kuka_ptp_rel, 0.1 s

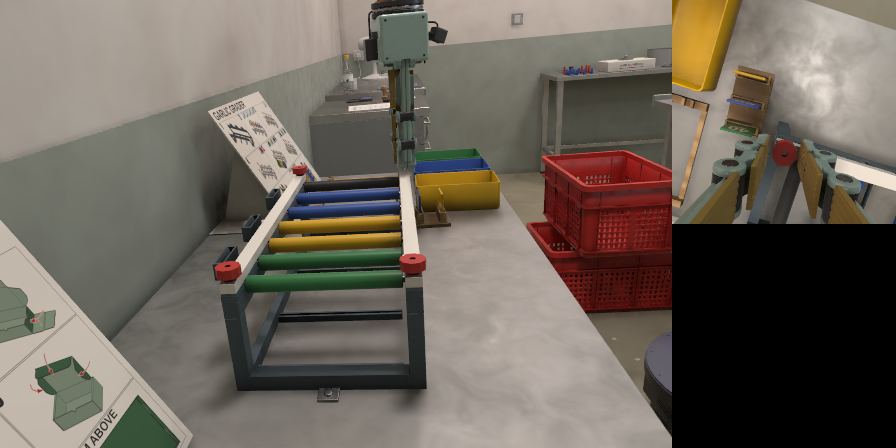R joints -20 53 80 0 47 11, 895 321 168, 0 0 -100, -17 99 0, 35. Torso joints 235. Base. Camera 903 1300 372, 13 -94 -32, -99 -10 -9

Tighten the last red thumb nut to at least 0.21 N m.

PTP_REL {A1 0.02, A2 0.03, A3 -0.01, A4 0.06, A5 0.00, A6 -8.78}
